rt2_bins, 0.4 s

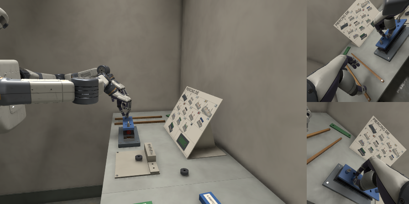R 600 145 908, 5 -1 -100, 99 -14 5, 0, tips 15 36 124, 16 58 125, 7 45 65, -10 42 58, -22 41 52. L 593 359 944, 0 0 -100, -88 48 0, 65, tips 15 -7 124, 23 -86 126, 7 -86 125, -10 -40 66, -21 -39 59. Base. Camera 431 -903 1209, 30 93 -22, 95 -31 0

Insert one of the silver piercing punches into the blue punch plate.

0 128 128 117 128 128 128 254 128 128 128 128 128 128 128 128 128 128 128 128 128 128 128 128 128 128 128 128 128 85 128 128 128 128 128 128 128 128 128 128 128 128 128 128 128 128 128 128
